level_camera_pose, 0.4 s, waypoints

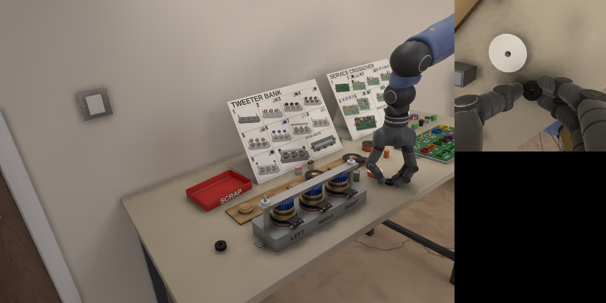R 447 500 810, 0 100 0, 97 0 -24, 19, tips 0 -21 176, 15 20 178, -15 21 178. Base. Camera 1382, -4 40 92, 99 11 0
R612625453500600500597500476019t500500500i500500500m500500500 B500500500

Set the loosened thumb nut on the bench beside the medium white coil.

R612624453501600500597499477027t500496500i500505500m500504500
